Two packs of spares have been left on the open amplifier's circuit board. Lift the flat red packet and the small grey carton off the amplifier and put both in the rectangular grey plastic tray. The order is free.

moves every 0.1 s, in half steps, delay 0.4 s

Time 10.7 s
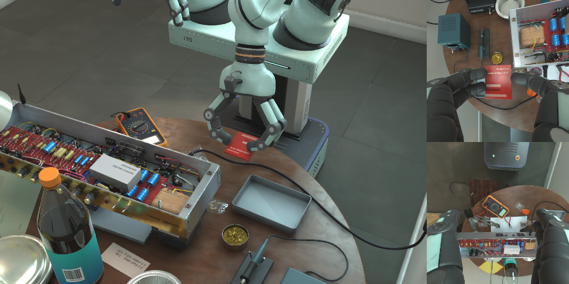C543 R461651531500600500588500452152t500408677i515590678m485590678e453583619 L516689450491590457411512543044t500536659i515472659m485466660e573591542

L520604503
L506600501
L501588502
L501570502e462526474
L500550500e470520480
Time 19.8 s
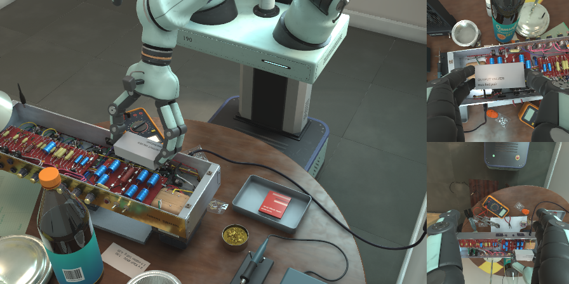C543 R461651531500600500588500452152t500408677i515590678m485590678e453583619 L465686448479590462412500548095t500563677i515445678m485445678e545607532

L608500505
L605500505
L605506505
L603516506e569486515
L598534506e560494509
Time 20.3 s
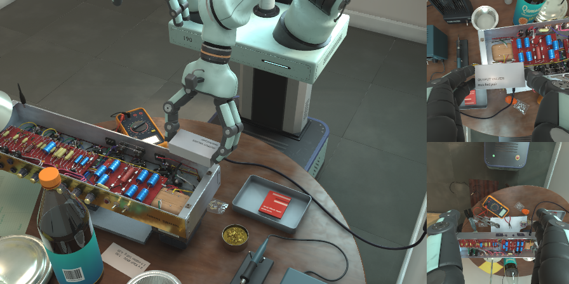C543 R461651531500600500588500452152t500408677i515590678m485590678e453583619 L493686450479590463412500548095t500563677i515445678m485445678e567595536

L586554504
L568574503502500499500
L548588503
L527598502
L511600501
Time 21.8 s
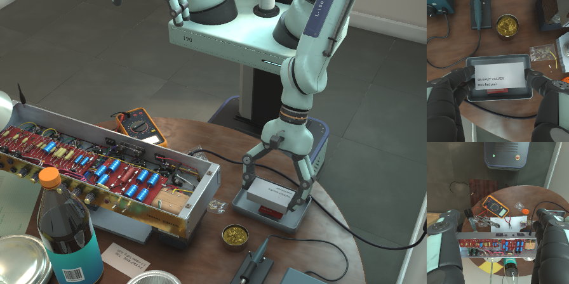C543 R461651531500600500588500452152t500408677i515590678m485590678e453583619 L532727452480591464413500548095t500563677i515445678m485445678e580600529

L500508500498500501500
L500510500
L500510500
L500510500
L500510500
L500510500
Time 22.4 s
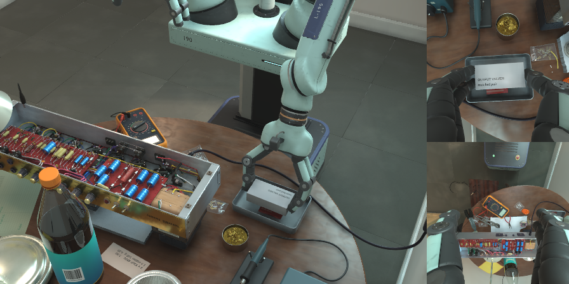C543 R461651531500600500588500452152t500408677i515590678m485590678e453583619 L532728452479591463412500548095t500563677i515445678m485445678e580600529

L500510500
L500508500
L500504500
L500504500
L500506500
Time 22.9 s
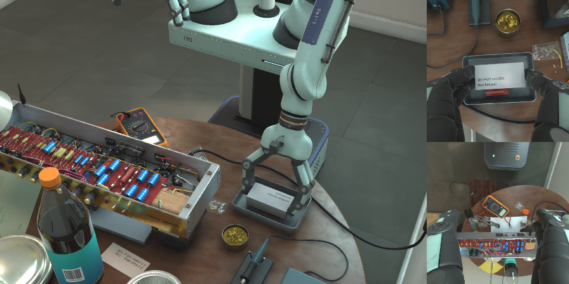C543 R461651531500600500588500452152t500408677i515590678m485590678e453583619 L532731452479590463413500548095t500563677i515445678m485445678e578602528

L500498500
hold
hold
hold
hold
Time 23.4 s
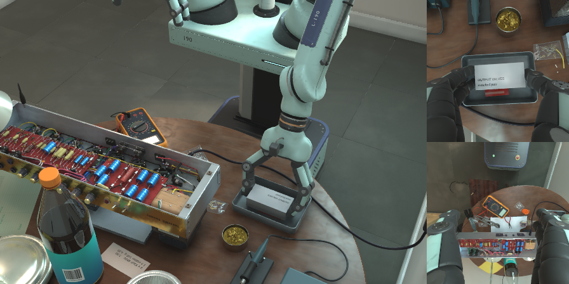C543 R461651531500600500588500452152t500408677i515590678m485590678e453583619 L532732452479590463412500548095t500563677i515445678m485445678e577602527

L500500500
Lt500494500i500504500m500504500
Lt500498500i500502500m500501500
L500498500t500501500i500499500m500499500
L500496500
L500492500t500501500i500499500m500499500
L501478502t500501500i500499500m500499500
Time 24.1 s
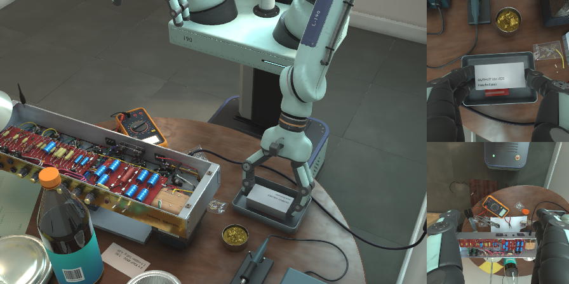C543 R461651531500600500588500452152t500408677i515590678m485590678e453583619 L532732452479590463413500548096t500563677i515445678m485445678e578602527

L501460502t500503500i500497500m500497500
L503438508t500504500i500493500m500493500
L507422512t500502500
L511422517t500499500
L510432520t500497500
L509450518
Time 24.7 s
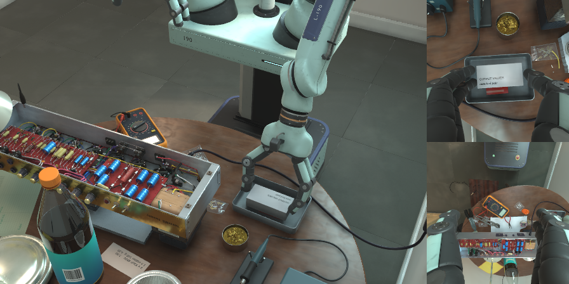C543 R461651531500600500588500452152t500408677i515590678m485590678e453583619 L532725452479590463413500548102t500566677i515442678m485442678e581598531

L507466515
L503482508
hold
L500500500
hold
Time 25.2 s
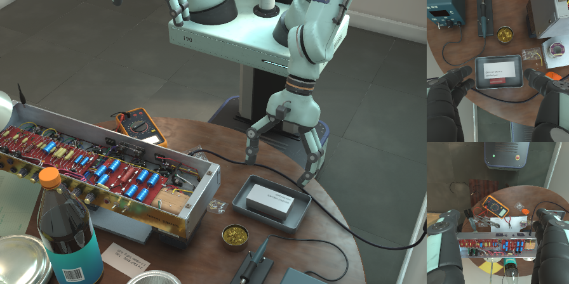C543 R461651531500600500588500452152t500408677i515590678m485590678e453583619 L535709456479590463412500548106t500566677i515437678m485437678e588591540

hold
hold
hold
hold
hold
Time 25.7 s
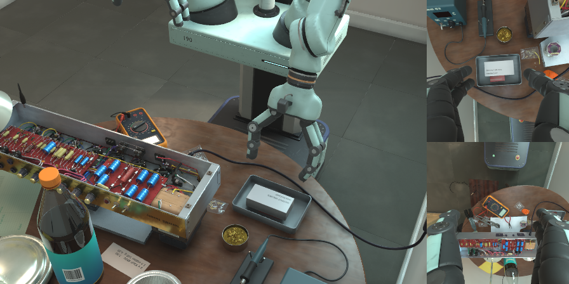C543 R461651531500600500588500452152t500408677i515590678m485590678e453583619 L535707457479590463413500548106t500565677i515437678m485437678e589590542

hold
hold
hold
hold
hold
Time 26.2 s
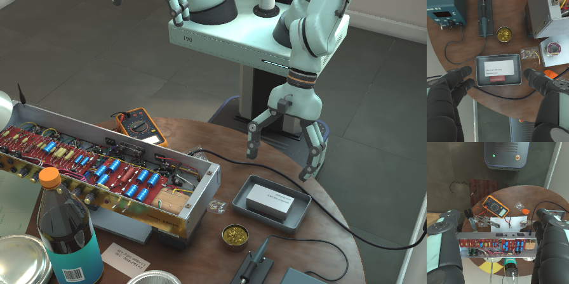C543 R461651531500600500588500452152t500408677i515590678m485590678e453583619 L535707457479590463413500548106t500565677i515437678m485437678e589590542

done
